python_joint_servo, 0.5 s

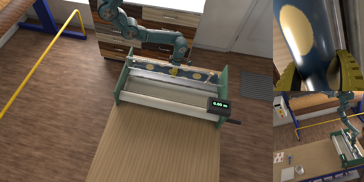R joints -112 -35 59 54 0 -78 21, -47 285 65, 0 0 -100, 100 1 0, 67. Torso joints 605. Camera 782 251 1056, -53 -14 -84, -25 97 0
arm.servo_j([-1.946, -0.608, 1.026, 0.939, -0.002, -1.358, 0.370])
arm.gripper.move(0.067)
torso.move(0.605)

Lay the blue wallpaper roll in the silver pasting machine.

arm.servo_j([-1.945, -0.527, 0.939, 0.858, -0.002, -1.271, 0.370])
arm.gripper.move(0.058)
